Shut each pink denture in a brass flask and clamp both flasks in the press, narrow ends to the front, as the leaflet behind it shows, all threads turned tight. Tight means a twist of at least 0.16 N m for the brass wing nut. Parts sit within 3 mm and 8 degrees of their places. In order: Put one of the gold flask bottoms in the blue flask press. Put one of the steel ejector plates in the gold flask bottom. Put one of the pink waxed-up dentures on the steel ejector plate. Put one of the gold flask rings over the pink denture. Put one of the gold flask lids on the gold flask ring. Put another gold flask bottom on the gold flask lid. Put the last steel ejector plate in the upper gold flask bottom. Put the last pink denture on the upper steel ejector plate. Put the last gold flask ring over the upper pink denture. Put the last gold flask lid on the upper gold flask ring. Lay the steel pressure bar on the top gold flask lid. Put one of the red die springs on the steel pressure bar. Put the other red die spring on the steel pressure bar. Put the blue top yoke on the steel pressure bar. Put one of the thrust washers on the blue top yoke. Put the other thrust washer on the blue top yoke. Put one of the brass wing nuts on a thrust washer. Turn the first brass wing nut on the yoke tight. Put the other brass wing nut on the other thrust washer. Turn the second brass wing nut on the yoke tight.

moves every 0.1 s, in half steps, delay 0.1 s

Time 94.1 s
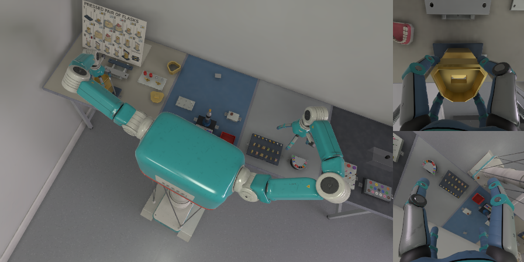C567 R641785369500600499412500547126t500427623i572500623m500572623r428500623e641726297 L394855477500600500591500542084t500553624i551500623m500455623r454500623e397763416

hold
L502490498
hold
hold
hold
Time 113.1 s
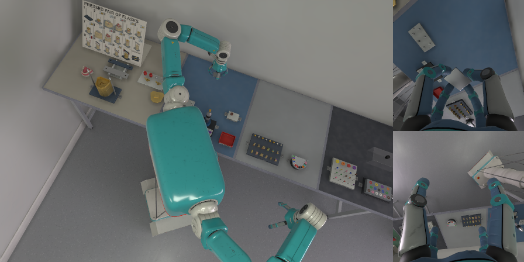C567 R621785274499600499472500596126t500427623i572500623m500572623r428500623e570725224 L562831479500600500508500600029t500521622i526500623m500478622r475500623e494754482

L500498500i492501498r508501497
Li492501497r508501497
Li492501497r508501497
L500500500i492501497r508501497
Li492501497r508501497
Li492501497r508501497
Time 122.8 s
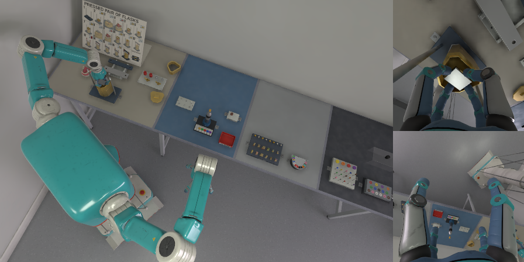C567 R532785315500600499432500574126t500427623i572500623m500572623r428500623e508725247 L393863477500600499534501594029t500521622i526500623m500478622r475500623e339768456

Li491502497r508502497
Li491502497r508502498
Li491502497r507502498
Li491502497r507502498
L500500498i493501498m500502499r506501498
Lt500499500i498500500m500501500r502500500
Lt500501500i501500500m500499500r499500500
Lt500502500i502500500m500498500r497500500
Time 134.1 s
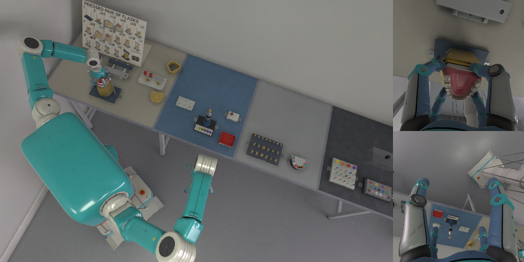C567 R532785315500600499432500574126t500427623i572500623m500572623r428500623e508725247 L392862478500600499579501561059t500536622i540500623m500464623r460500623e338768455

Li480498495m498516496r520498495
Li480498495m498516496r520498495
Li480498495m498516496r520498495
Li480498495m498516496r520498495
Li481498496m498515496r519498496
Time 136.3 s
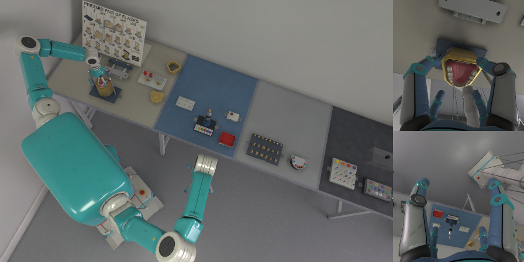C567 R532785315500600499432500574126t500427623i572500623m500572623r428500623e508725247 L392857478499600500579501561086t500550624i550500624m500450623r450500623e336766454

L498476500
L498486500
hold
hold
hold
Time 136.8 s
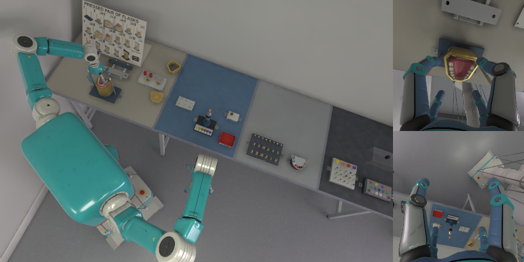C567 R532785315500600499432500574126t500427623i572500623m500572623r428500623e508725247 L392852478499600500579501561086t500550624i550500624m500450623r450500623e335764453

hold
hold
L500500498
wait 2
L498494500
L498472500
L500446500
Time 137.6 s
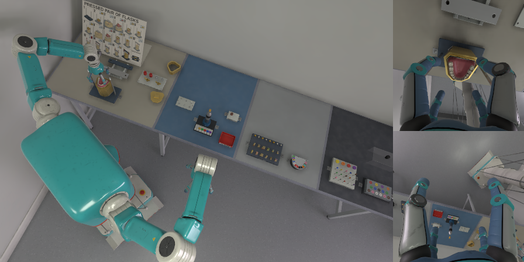C567 R532785315500600499432500574126t500427623i572500623m500572623r428500623e508725247 L392851478499600500579501561086t500550624i550500624m500450623r450500623e335764453

L500426500
L500418498
L500428498
L498448500
L498474500
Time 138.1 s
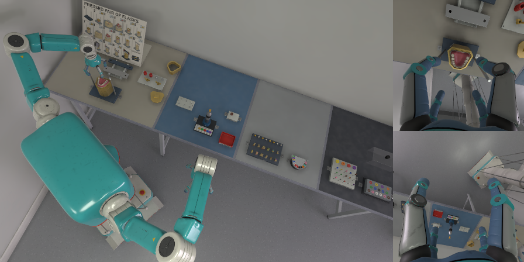C567 R532785315500600499432500574126t500427623i572500623m500572623r428500623e508725247 L392833478500600500579500562086t500550624i550500624m500450623r450500623e331758450

L500490500
hold
hold
B504500496
B514500484
B528499466
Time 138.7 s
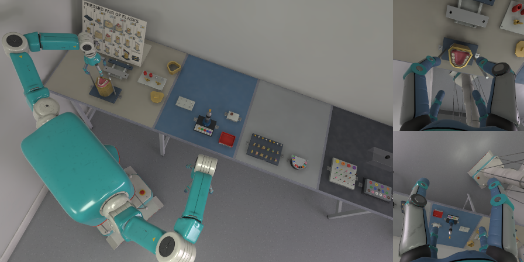C567 R532785315500600499432500574126t500427623i572500623m500572623r428500623e508725248 L393831478500600500579500561086t500550624i550500624m500450623r450500623e331757450

R508502504 L510500504 B541498450
R510502502 B551499440
B557498431
B557497428
R500498498 L502498498 B554495435
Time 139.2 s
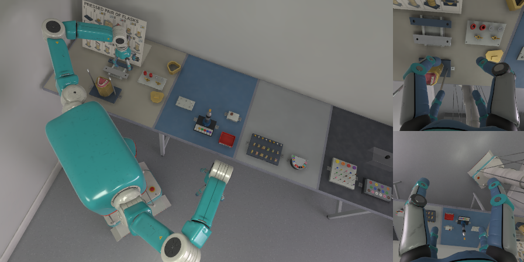C567 R546785309500600499446500584126t500427623i572500623m500572623r428500623e511725246 L437831493500600500588500547086t500550624i550500624m500450623r450500623e371757476

B547494449
B535493470
R494496500 L492496500 B521491496
R492496500 L486496500
L484494498
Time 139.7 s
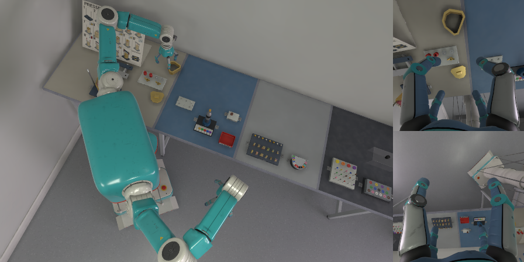C567 R557785297499600499464500593126t500427623i572500623m500572623r428500623e509725242 L488832500499600500596501528086t500550624i550500624m500450623r450500623e419757496

hold
hold
hold
hold
hold
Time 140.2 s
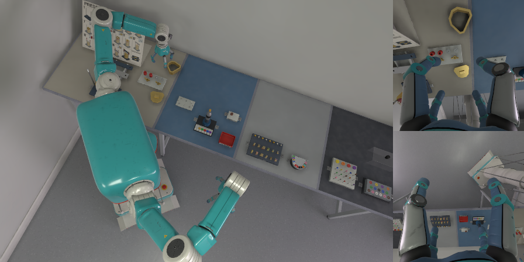C567 R558785300499600499462500592126t500427623i572500623m500572623r428500623e512725244 L483831500499600500595501531086t500550624i550500624m500450623r450500623e414757495

hold
hold
hold
L508520514500514500500t500508500i508500500m500492501r492500500 B500500500
L514544528500534500500t500513500i513500500m500487501r487500500
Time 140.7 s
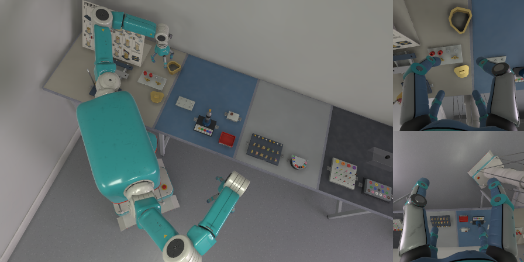C567 R558785300499600499462500592126t500427623i572500623m500572623r428500623e512725244 L483831501499600500595500530087t500550624i550500624m500450623r450500623e415758495

L520562538500560500500m500489500
L524568544500584498500
L522562540500596498500
L516550532500598498500
L514544528500598498500m500499500
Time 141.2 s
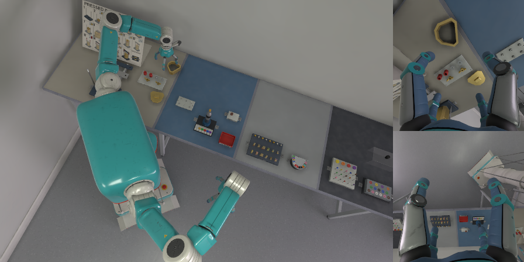C567 R558785300500600499462500592126t500427623i572500623m500572623r428500623e512725244 L488847510499600500596501471111t500563624i562500624m500438623r438500623e424765497

L514544528500600498500e530524502
L516546530500600498500
L518550532502600498500
L520560538502594500500
L522564540500582500500
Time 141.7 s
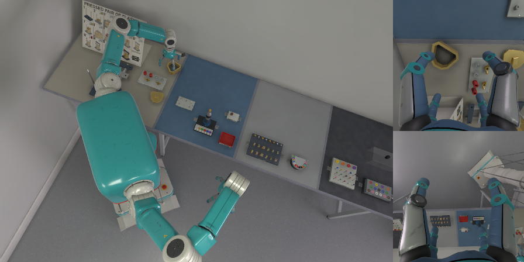C567 R558785300500600500462500592126t500427623i572500623m500572623r428500623e512725244 L492860519500600500535500406113t500563624i562500624m500437623r438500623e432774498

L520558534500560498500
L514540526500534498500
L506518514502516500500
hold
hold
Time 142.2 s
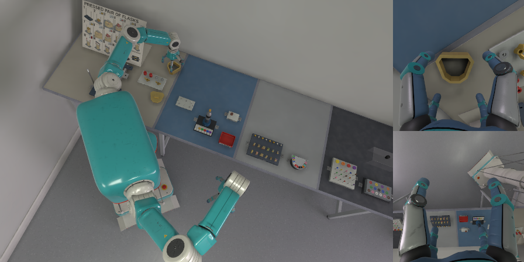C567 R558785300500600499462500592126t500427623i572500623m500572623r428500623e512725244 L497873527499600500489500401113t500563624i562500624m500437623r438500623e442786496

hold
L498498500
hold
L500508502
L504528510
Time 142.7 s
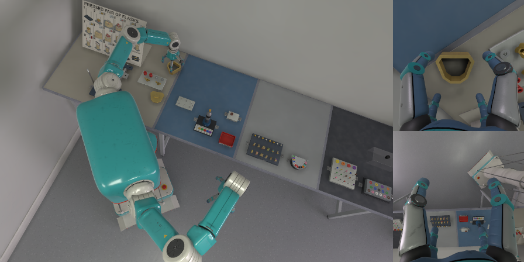C567 R558785300500600499462500592126t500427623i572500623m500572623r428500623e512725244 L497873527499600500488500401113t500563624i562500624m500437623r438500623e442786496

L506544510500502500500
L502552504
L500544500
L498530500
L500516500500500498500
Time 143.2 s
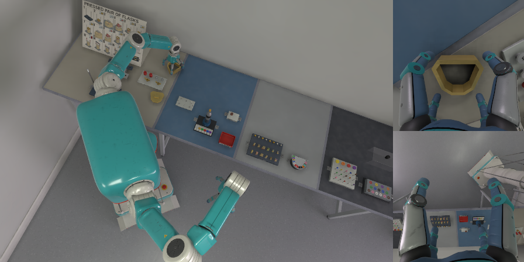C567 R558785300499600499462500592126t500427623i572500623m500572623r428500623e512725244 L497884529499600500488500401113t500563624i562500624m500437623r438500623e447794493

hold
hold
hold
hold
Lt500491500i493500500m500508500r508500500
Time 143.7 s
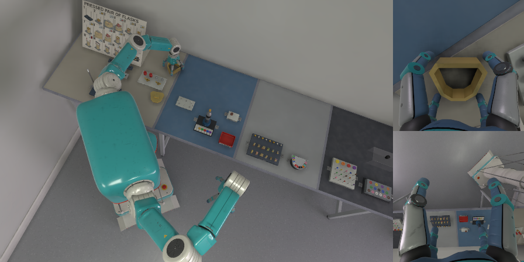C567 R558785300500600499462500592126t500427623i572500623m500572623r428500623e512725244 L498887529500600500488500401113t500563624i562500624m500437623r438500623e448796493

L498498498t500488500i489500500m500511500r511500500
Lt500489500i489500500m500511500r511500500
Lt500494500i489500500m500511500r511500500
Lt500507500i502500500m500511500r511500500
Lt500501500i492500500m500507500r507500500
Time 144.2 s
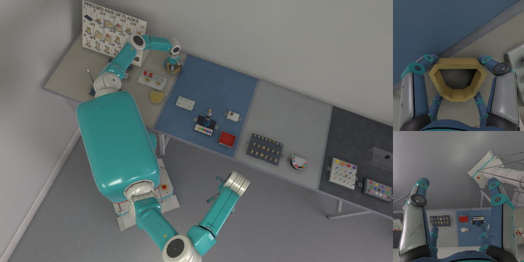C567 R558785300500600499462500592126t500427623i572500623m500572623r428500623e512725244 L498887528500600500488500401091t500553624i554500623m500449623r450500623e447796493

Lt500486500i474500498m500522497r522500497
Lt500472497i457500491m500537490r537500490
Lt500471496i455500488m500539487r540500487
hold
L498492500t500473496
L500482500
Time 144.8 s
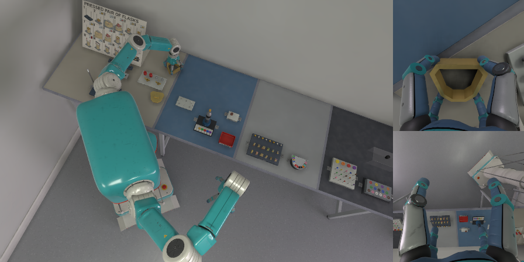C567 R558785300500600499462500592126t500427623i572500623m500572623r428500623e512725244 L497887529500600500488500401084t500553624i552500623m500455623r455500623e447796493

L500464500
L498442498
L494414492
L488388480
L478376464
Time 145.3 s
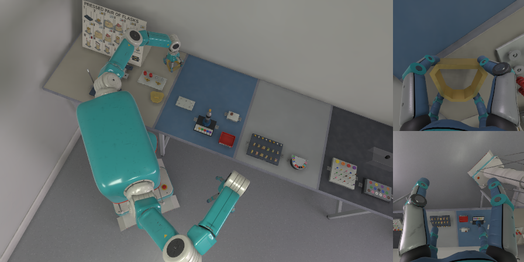C567 R558785300499600499462500592126t500427623i572500623m500572623r428500623e512725244 L497873527500600500488500401084t500553623i552500623m500455623r455500623e440783497

L466378446
L459392430
L453404418
L447416410
L441424402
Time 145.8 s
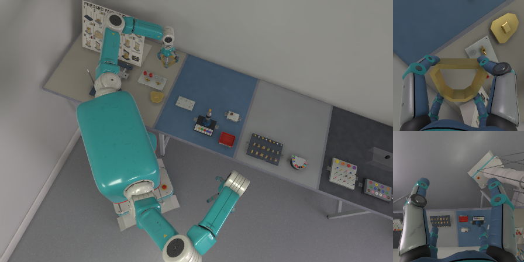C567 R558785300499600499462500592126t500427623i572500623m500572623r428500623e512725244 L488847512500600501488501401084t500553623i552500623m500455623r455500623e423767497

L443436404498500502500
L449444412
L459456428
L470468448
L480480468
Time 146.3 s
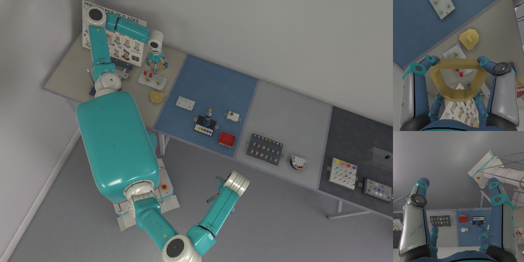C567 R558785300499600499462500592126t500427623i572500623m500572623r428500623e512725244 L474831489500600501488501401084t500553623i552500623m500455623r455500623e407756492

hold
L498494498
hold
hold
B500500503
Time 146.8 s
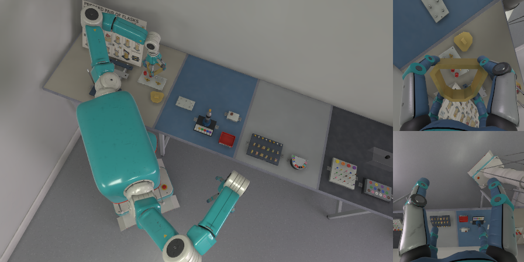C567 R558785300500600499462500592126t500427623i572500623m500572623r428500623e512725244 L472829485499600500488500401084t500553623i552500623m500455623r455500623e404754491

B501500511
B503500524
B504501538
R500498502 L496496500 B505501549
B506502557
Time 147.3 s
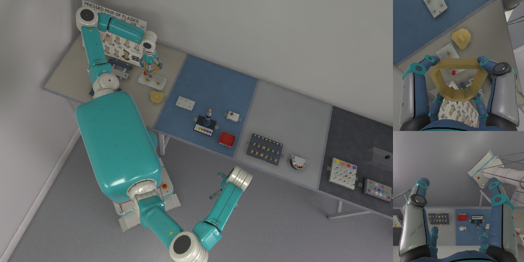C567 R562785306500600500456500590126t500427623i572500623m500572623r428500623e520725248 L465829486499600500494500400084t500553623i552500623m500455623r455500623e398754489

B508503565
R500498500 B509505572
Li456499488r539499487 B509506575
R500498502 L498496500i456499488r539499487 B509508574
Li456499488m500538488r539499487 B509510570
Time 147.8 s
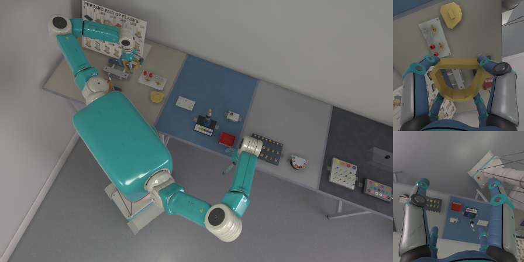C567 R574785338500600499435500576126t500427623i572500623m500572623r428500623e548725271 L436829487499600500519500402084t500553623i552500623m500455623r455500623e369754473

Li456499488m500537488r538499487 B508512564
R500498500 L502496502i456499488r538499487 B507514556
L502496500i456499488r538499487 B506515554
B505518545
B503520533
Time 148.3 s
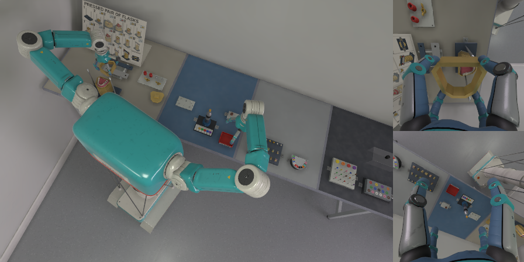C567 R579785376500600499417500555126t500427623i572500623m500572623r428500623e572725304 L404829480499600500545500411084t500554623i552500623m500456623r455500623e344754448

L500494502 B501521523
R500498496 B500522516
B498523508
hold
R498496494 L500494496
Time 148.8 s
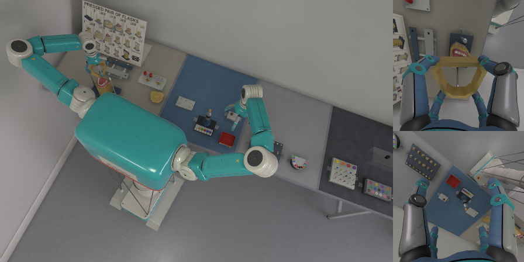C567 R579785390500600499412500547126t500427623i572500623m500572623r428500623e579725318 L395829478499600499554500416084t500554623i552500623m500456623r455500623e338754439

L500494496
hold
hold
L500496500500494500500 B500500500
L496496498500460500500
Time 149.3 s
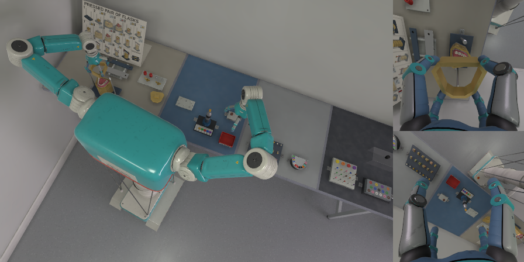C567 R579785389500600499412500547126t500427623i572500623m500572623r428500623e579725317 L395829477500600500553500415084t500554623i552500623m500456623r455500623e339754439

L496496500500424500500
R498498498 L492496494500406500500
R496496496 L488494490500404500500
L492496494500404502500
L498496500500402502500
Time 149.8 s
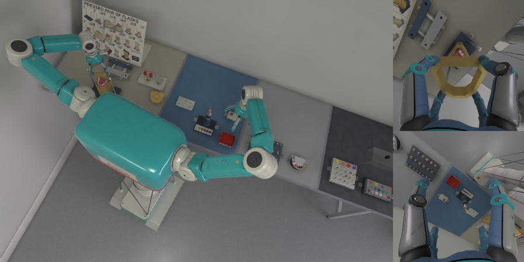C567 R579785389500600499412500547126t500427623i572500623m500572623r428500623e579725317 L394829477500600500594500465084t500554623i552500623m500456623r455500623e338754439

L498496500500404500500
L494496498500410500500
R498496494 L496496496500444500500
R498496492 L500496498
hold
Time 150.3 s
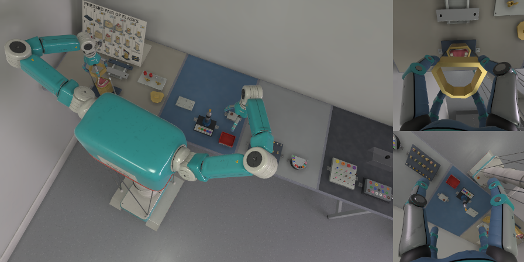C567 R579785389500600499412500547126t500427623i572500623m500572623r428500623e579725317 L393830477500600500591501542084t500554623i552500623m500456623r455500623e338753437

hold
R500498500 L502516498500500500500
L502540496
L502558496500498500500
L502562498
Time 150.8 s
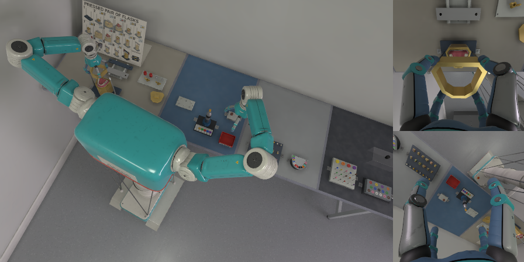C567 R579785389500600499412500547126t500427623i572500623m500572623r428500623e579725317 L393834476500600499590501543084t500554623i552500623m500456623r455500623e338755439

L500554498
L498536498t500471497i456501488m501536489r538501488
L500516498i456501488m501536489r538501488
Li456501488m501536489r538501488
Li456501488r538501487
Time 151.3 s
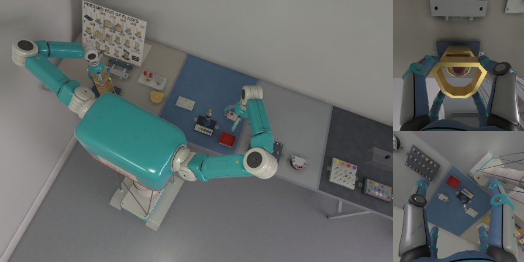C567 R579785389500600499412500547126t500427623i572500623m500572623r428500623e579725317 L393847476500600499590501543084t500554623i552500623m500456623r455500623e340760444

R500498498 Li456502488r538502487
Li456502488r538502487
Li456502489m501536489r538502488
L498506498i456502489m501536489r538502488
L498526498500502502500i456502488m501536489r538502488
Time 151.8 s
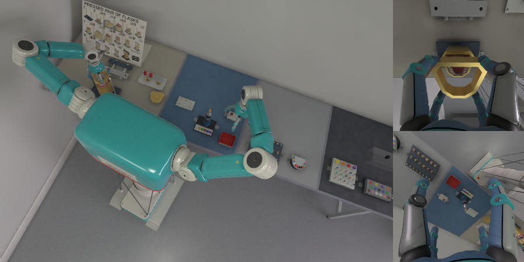C567 R579785389500600499412500547126t500427623i572500623m500572623r428500623e579725317 L393847476500600499590501543084t500554623i552500623m500456623r455500623e340760444

L498538498500502504500i456502488m501536489r538502488e512516520
L496536498i456502488m501536489r538502488
L498524500i456502488m501536489r538502488
L498518496500500502500i456502488m501536489r538502488
L500510498i456502488m501536489r538502488
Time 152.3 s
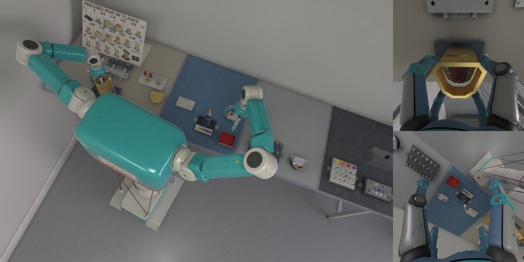C567 R579785389500600499412500547126t500427623i572500623m500572623r428500623e579725317 L393856476498600499591502542084t500554623i552500623m500456623r455500623e342764447

L500506498i456502488m501536489r538502488
L500502500i456503488m501536489r538503488
L500502498i456503488m501536489r538503488
L500500498i456503488m501536489r538503488
L500502498i456503488m501536489r538503488
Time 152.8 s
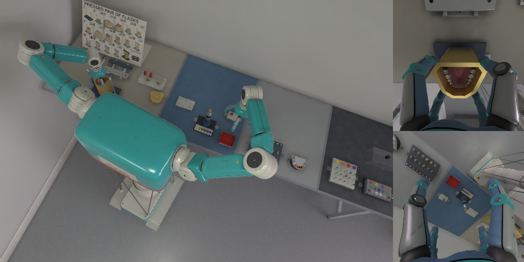C567 R579785389500600499412500547126t500427623i572500623m500572623r428500623e579725317 L393859476497600500591503542084t500554623i552500623m500456623r455500623e342765448

Li456503488m501536489r538503488
Li456503488m501536489r538503488
Li456503488m501536489r538503488
Li456503488m501536489r538503488
L498502498i456503488m501536489r538503488
L500496500500500500500i456503488m501536489r538503488
Li456503488m502536489r538503488
